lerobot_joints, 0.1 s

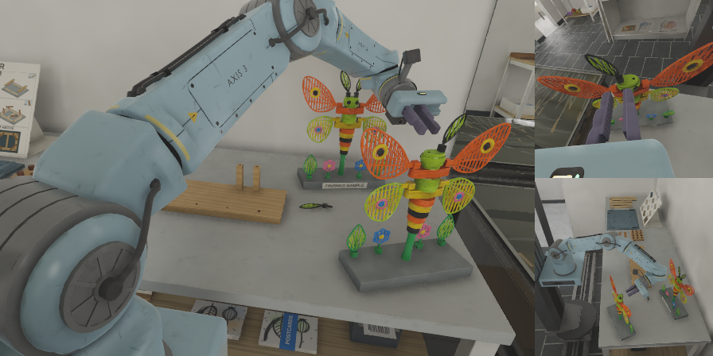R joints 17 63 -25 53 -86 136 -109, 501 -382 278, -87 -35 -35, -38 93 0, 15. Torso joints 585. Base. Camera -126 -196 464, 88 13 -45, 16 -99 4
{"j1.pos": 17.4, "j2.pos": 62.5, "j3.pos": -25.4, "j4.pos": 53.3, "j5.pos": -85.8, "j6.pos": 136.0, "j7.pos": -109.4, "grip.pos": 21, "t1.pos": 584.5, "forward.pos": 0.0, "left.pos": 0.0, "turn_left.pos": 0.0}

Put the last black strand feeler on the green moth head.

{"j1.pos": 17.1, "j2.pos": 61.3, "j3.pos": -25.2, "j4.pos": 54.6, "j5.pos": -84.6, "j6.pos": 137.2, "j7.pos": -108.5, "grip.pos": 21, "t1.pos": 584.6, "forward.pos": 0.0, "left.pos": 0.1, "turn_left.pos": 0.0}
